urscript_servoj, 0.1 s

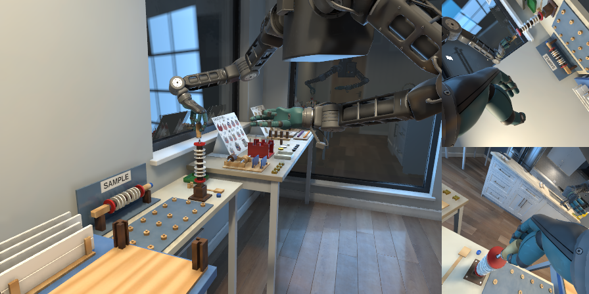R joints 15 60 -28 88 87 -105 -133, 354 -431 341, 0 0 -100, -84 55 0, 20, tips 16 28 124, 25 63 125, 7 63 125, -10 43 56. L joints -44 35 -57 125 -126 -45 21, 188 42 430, 97 23 -2, -23 97 -1, 45, tips 15 -17 124, 24 -77 126, 7 -77 125, -10 -40 66. Torso joints 674. Base. Camera 414 939 557, -12 -97 -22, -99 12 0
servoj([0.2556, 1.0505, -0.4967, 1.5418, 1.5242, -1.8365, -2.3291]) # right
rq_move(203) # right
set_thumb([0.016, 0.028, 0.124]) # right
set_index([0.025, 0.063, 0.125]) # right
set_middle([0.007, 0.063, 0.125]) # right
set_ring([-0.010, 0.043, 0.056]) # right
servoj([-0.7642, 0.6040, -0.9995, 2.1786, -2.1972, -0.7851, 0.3697]) # left
rq_move(134) # left
set_thumb([0.015, -0.017, 0.124]) # left
set_index([0.024, -0.077, 0.126]) # left
set_middle([0.007, -0.077, 0.125]) # left
set_ring([-0.010, -0.040, 0.066]) # left
set_torso([0.674])
set_base([0.000, 0.000, 0.0000])

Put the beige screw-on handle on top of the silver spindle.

servoj([0.2394, 1.0584, -0.4950, 1.5307, 1.5219, -1.8227, -2.3511]) # right
rq_move(242) # right
set_thumb([0.019, 0.049, 0.118]) # right
set_index([0.022, 0.053, 0.123]) # right
set_middle([0.006, 0.054, 0.121]) # right
rq_move(135) # left
